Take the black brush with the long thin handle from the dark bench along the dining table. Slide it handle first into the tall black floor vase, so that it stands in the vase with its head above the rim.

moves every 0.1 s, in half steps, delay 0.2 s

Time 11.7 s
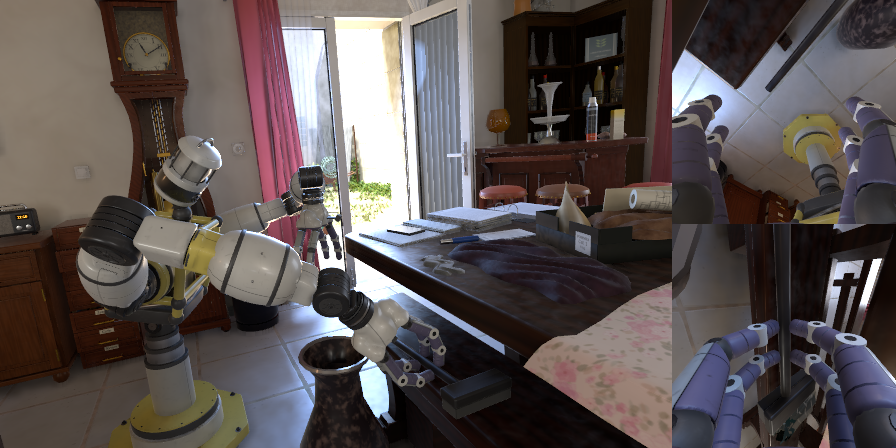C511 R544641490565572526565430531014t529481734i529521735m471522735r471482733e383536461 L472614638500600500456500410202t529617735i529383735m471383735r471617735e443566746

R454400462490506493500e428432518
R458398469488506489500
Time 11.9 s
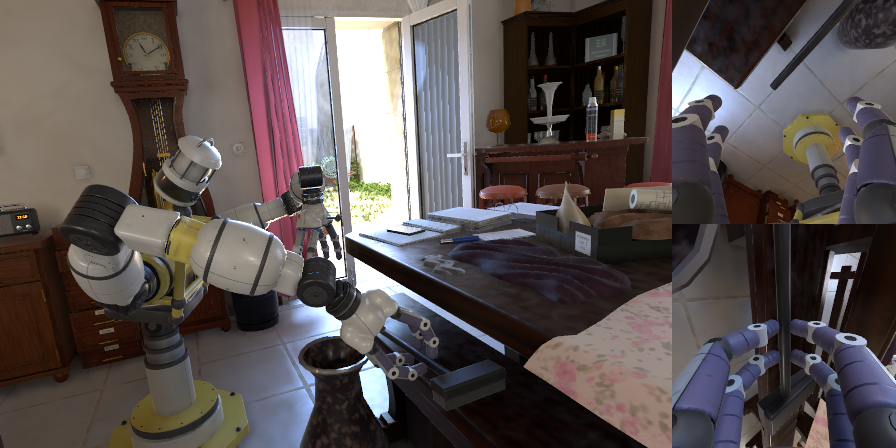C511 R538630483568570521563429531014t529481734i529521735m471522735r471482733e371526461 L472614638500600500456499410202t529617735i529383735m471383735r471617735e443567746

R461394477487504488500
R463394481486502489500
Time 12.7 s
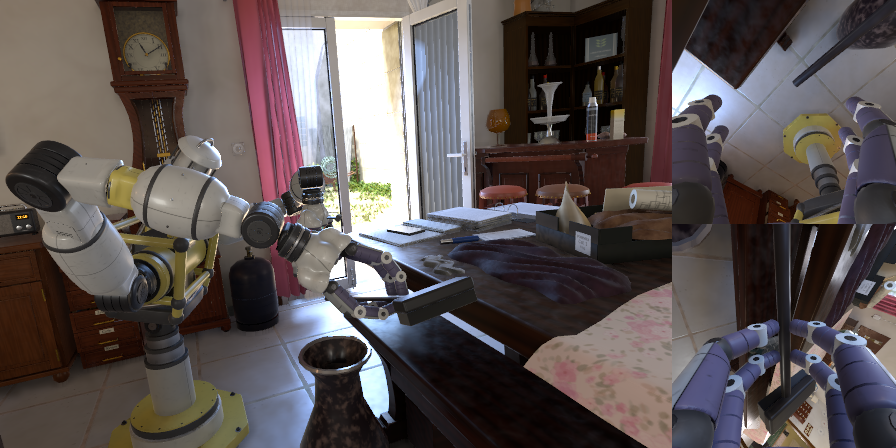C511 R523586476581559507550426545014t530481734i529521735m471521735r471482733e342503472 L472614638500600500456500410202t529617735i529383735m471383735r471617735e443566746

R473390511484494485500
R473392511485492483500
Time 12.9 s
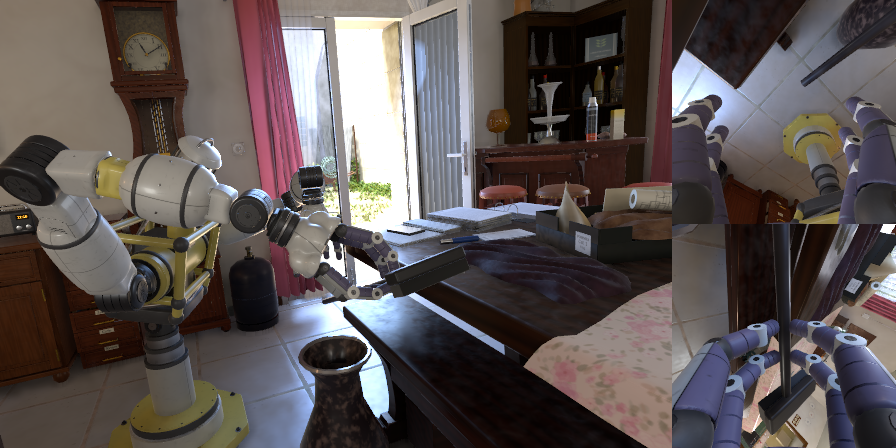C511 R521577476583555505546426549014t529481734i529521735m471522735r471482733e339501474 L472614638500600500456500410202t529617735i529383735m471383735r471617735e443566746

R476390513485492483500
R475392515485492483500
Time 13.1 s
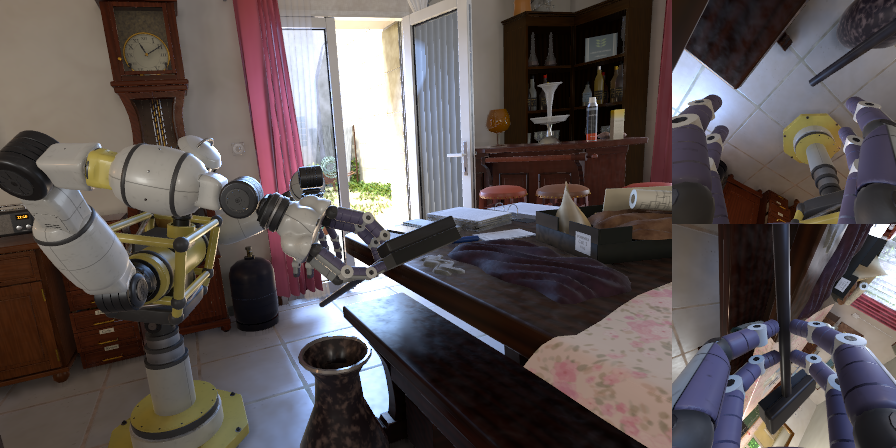C511 R518563478587549503539427557014t530481734i529521735m471521735r471482733e329498477 L472614638500600500456500410202t529617735i529383735m471383735r471617735e443566746

R476392519485492483500e449502499
R474392519485490483500
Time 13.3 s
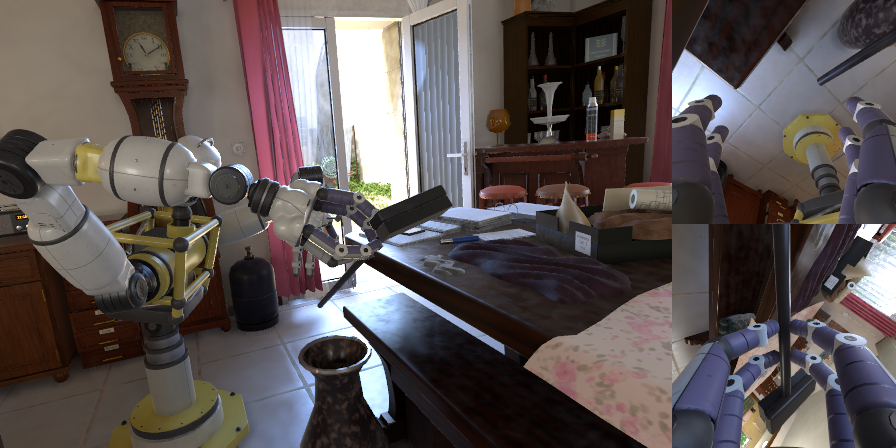C511 R516554479589546503535429561014t530481734i529521735m471522735r471482733e326497478 L472614638500600500456500410202t529617735i529383735m471383735r471617735e443566746

R475392521484490482500
R477392522484490482500
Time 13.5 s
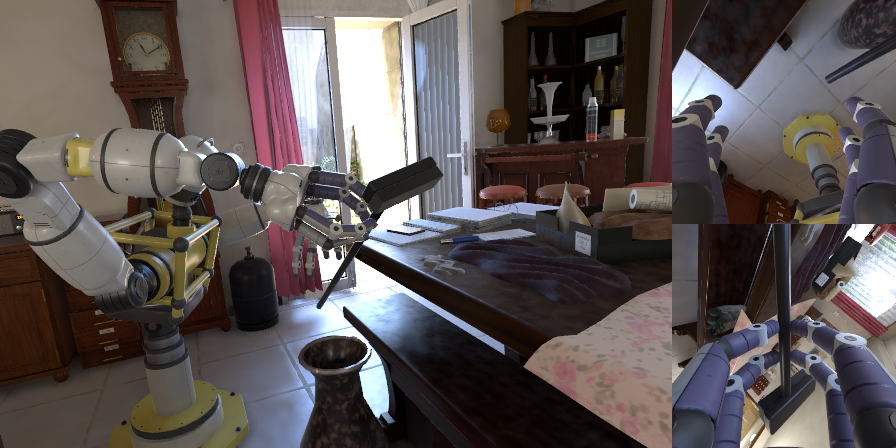C511 R513540481592540504527431567014t530481734i529521735m471522735r471482733e318497478 L472614638500600500456500410202t529617735i529383735m471383735r471617735e443566746

R475394523485488483500
R474396525485488483500e467528468
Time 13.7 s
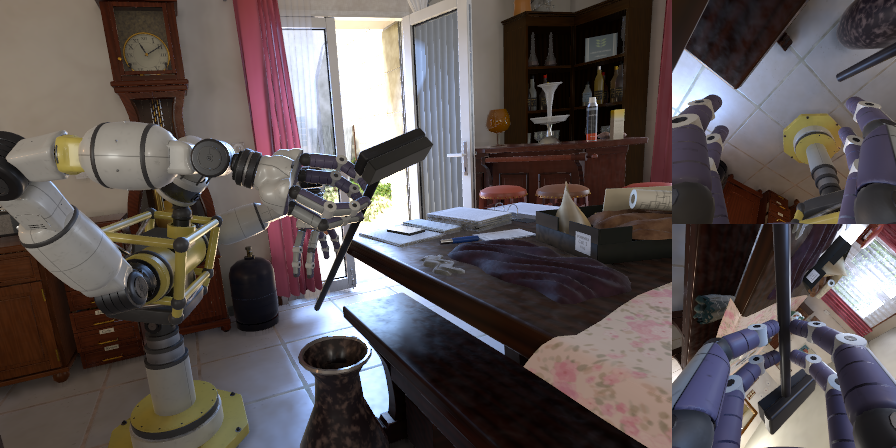C511 R510529484594535504521435573014t530481734i529521735m471522735r471482733e314497478 L472614638500600500456500410202t529617735i529383735m471383735r471617735e443566746

R474396525485488483500e473540455
R475394526484488482500e480540454
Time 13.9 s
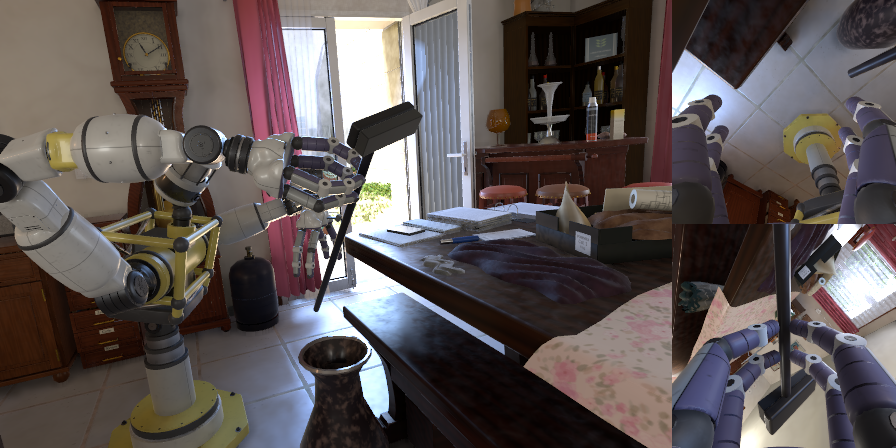C511 R508518486595530506514438577014t530481734i529521735m471522735r471482733e310499476 L472614638500600500456500410202t529617735i529383735m471383735r471617735e443566746

R472396526484486482500e485538458
R471396531484484482500e489536459
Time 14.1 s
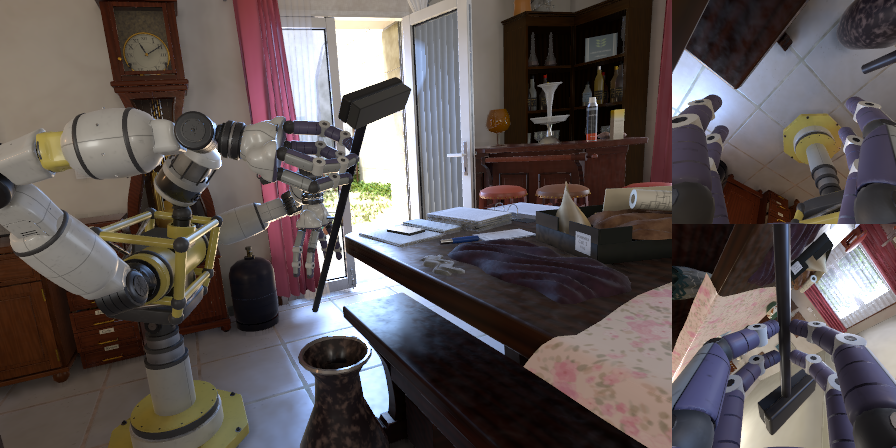C511 R505507489596526508508443582014t530481734i529521735m471521735r471482733e308503472 L472614638500600500456500410202t529617735i529383735m471383735r471617735e443566746

R470398532481484482500e496538460
R470400532480484481500
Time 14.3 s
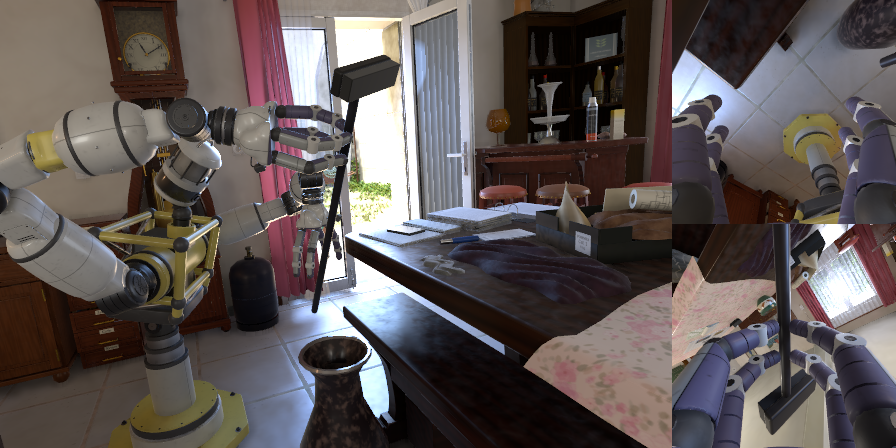C511 R502496492597521512501448586014t530481734i529521735m471521735r471482733e306506468 L472614638500600500456500410202t529617735i529383735m471383735r471617735e443566746

R467400535478482479500
R466402536477482478500
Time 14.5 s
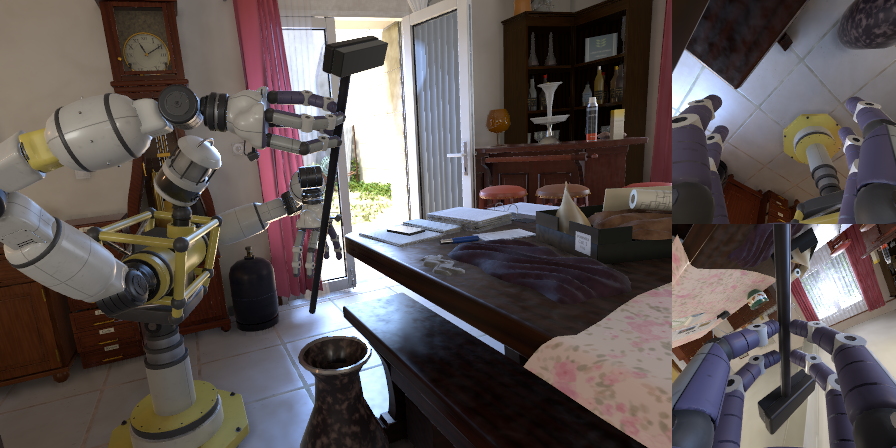C511 R499486496597517516493456589014t530481734i529521735m471522735r471482733e307510465 L472614638500600500456500410202t529617735i529383735m471383735r471617735e443566746

R464414535474480478500
R467430535474482478500
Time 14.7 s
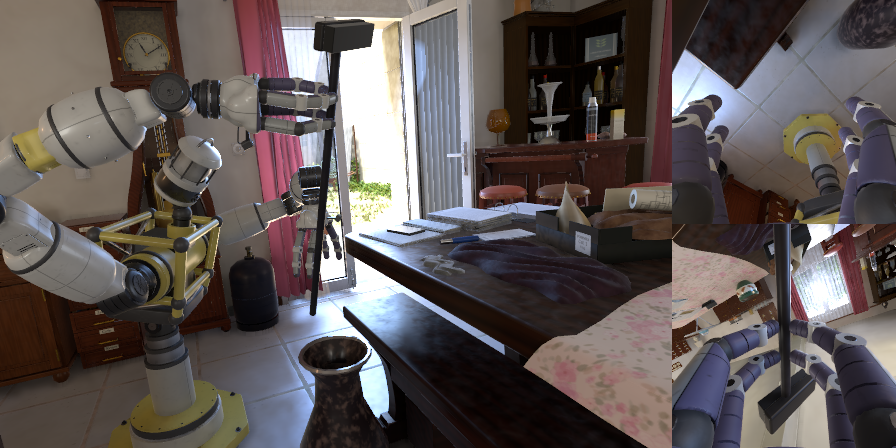C511 R495475500597512521485465592014t530481734i529521735m471522735r471482733e308513461 L472614638500600500456500410202t529617735i529383735m471383735r471617735e442566746

R471448531474482481500
R473460532475484482500
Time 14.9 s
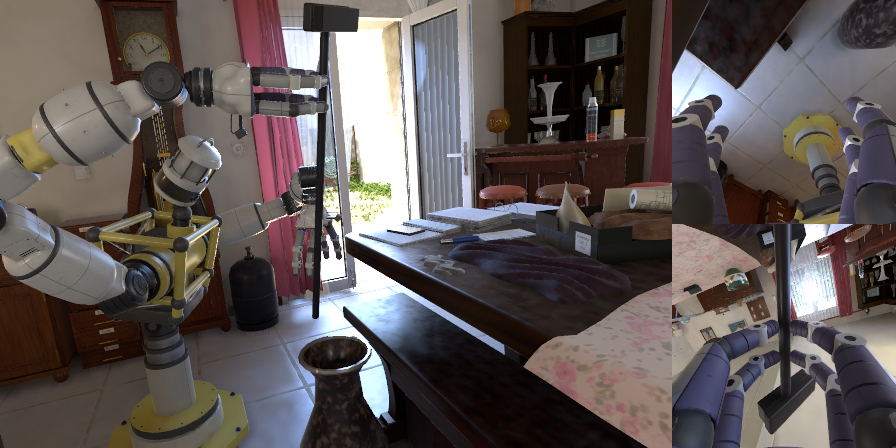C511 R491468503596508526477476594014t530481734i529521734m471522735r471482733e309517457 L472614638500600500456500410202t529617735i529383735m471383735r471617735e442566746

R478476523481486485500
R484488517485488486500
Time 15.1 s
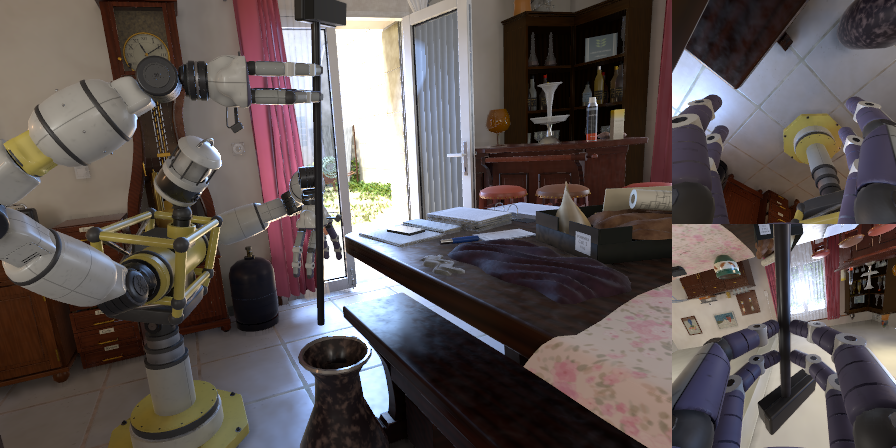C511 R488463507595506530471487595014t530481734i529521735m471522735r471482733e311520454 L472614638500600500456500410202t529617735i529383735m471383735r471617735e442566746

R489494512490492490500
R493496507493494493500
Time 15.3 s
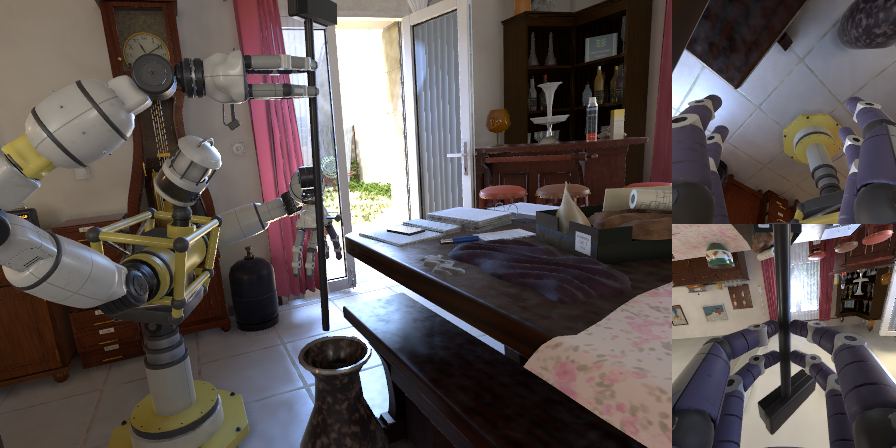C511 R486461509594504534467494594014t530481734i529521735m471521735r471482733e313523452 L472614638500600500456500410202t529617735i529383735m471383735r471617735e443566746

R495496506
hold
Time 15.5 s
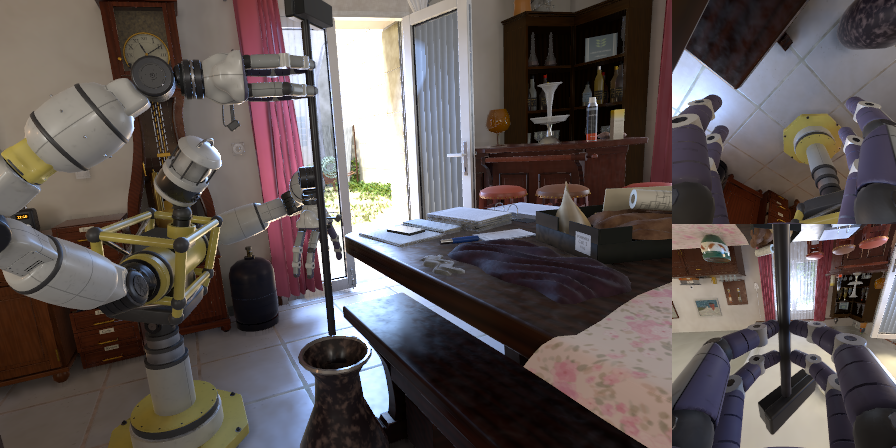C511 R485461510594503535465499594014t530481734i529521735m471521735r471482733e314525450 L472614638500600500456500410202t529617735i529383735m471383735r471617735e443566746

hold
hold
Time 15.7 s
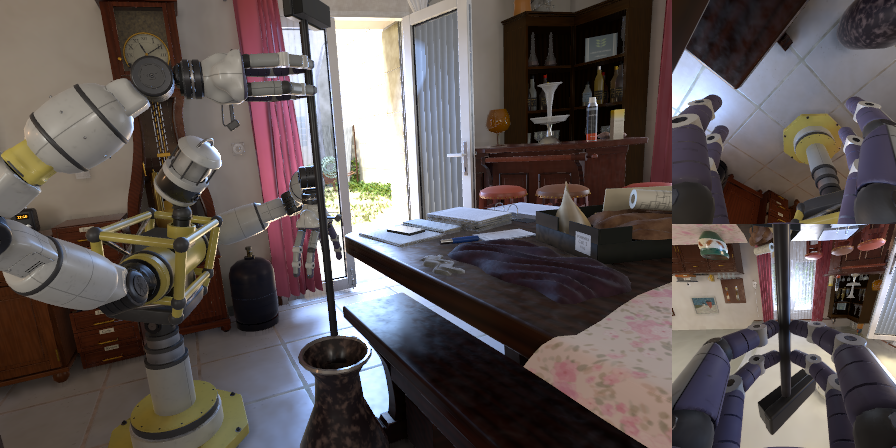C511 R485461510593503536464499593014t530481734i529521735m471522735r471482733e314525450 L472614638500600500456500410202t529617735i529383735m471383735r471617735e442566746

R500506500501498499500e507514490
R501520501501496499500e508524483
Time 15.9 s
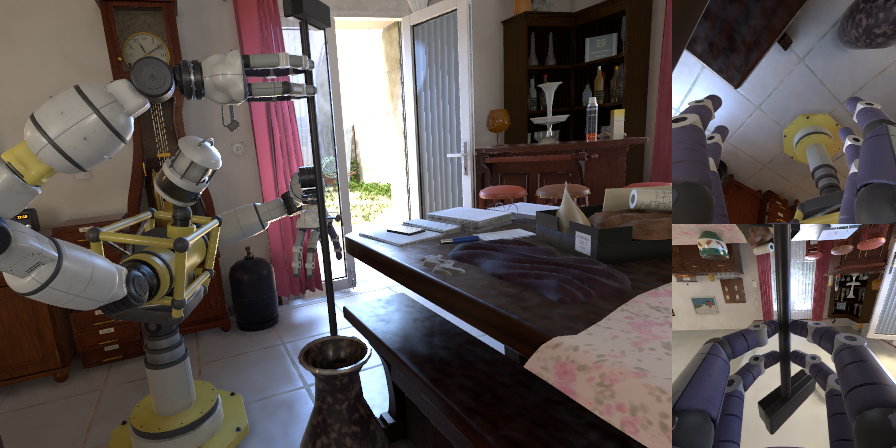C511 R485461510593502536464499593014t530481734i529521735m471522735r471482733e314526450 L472614638500600500456500410202t529617735i529383735m471383735r471617735e443566746

R501538501501494499500e509536476
R502550504500492500500e512548467
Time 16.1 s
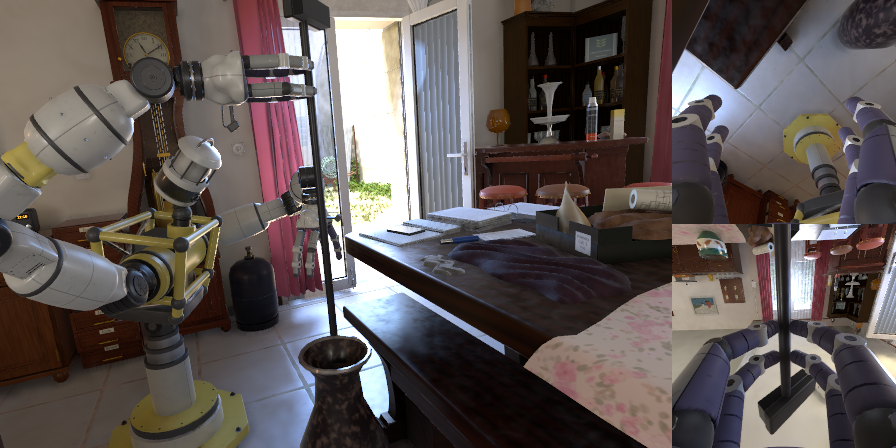C511 R485462510593502537463499593014t530481734i529521735m471522735r471482733e314527449 L472614638500600500456500410202t529617735i529383735m471383735r471617735e443566746

R501570501500488500500
R503586503500486500500
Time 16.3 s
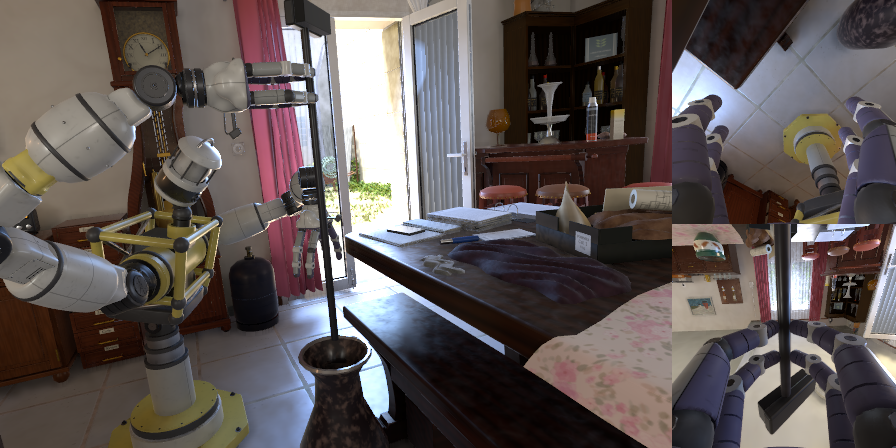C511 R485467511592502539461498592014t530481734i529521735m471522735r471482733e315530447 L472614638500600500456500410202t529617735i529383735m471383735r471617735e443566746

R503602503500484500500
R503604503499482499500
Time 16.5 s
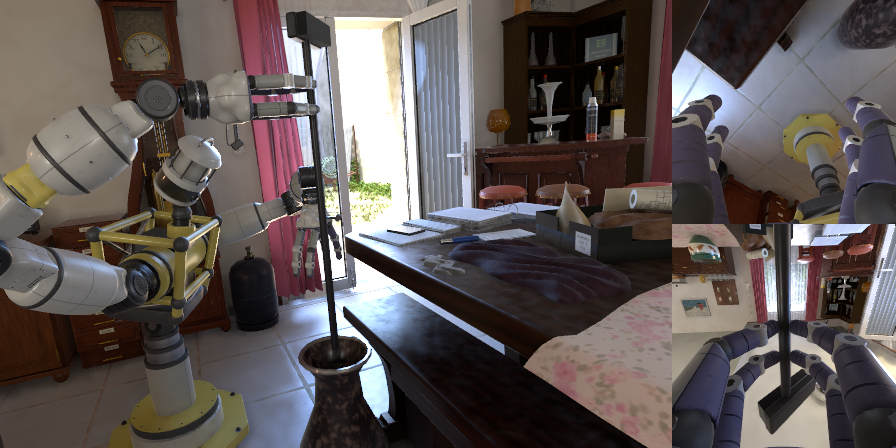C511 R485478511590502543457499590014t530481734i529521735m471522735r471482733e317541440 L472614638500600500456500410202t529617735i529383735m471383735r471617735e442566746

R501604501499482499500
R501608501499482501500
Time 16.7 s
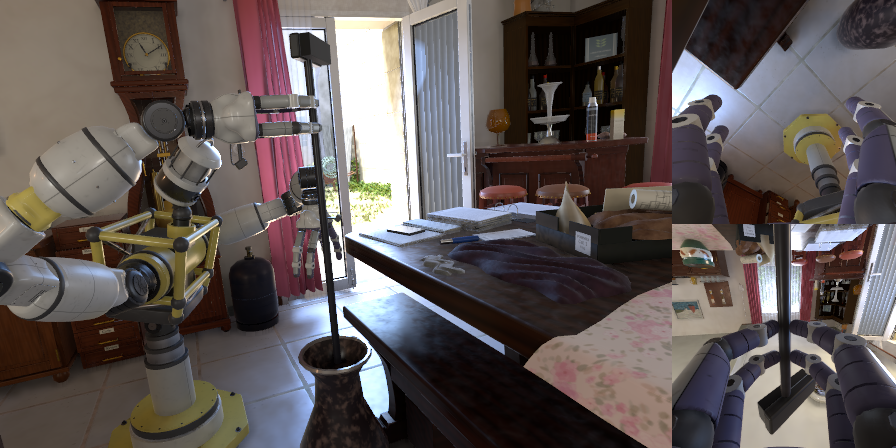C511 R485489512588502548452500588014t530481734i529521735m471522735r471482733e320552435 L472614638500600500456500410202t529617735i529383735m471383735r471617735e442566746

R500610506499482501500
R500606503499482501500
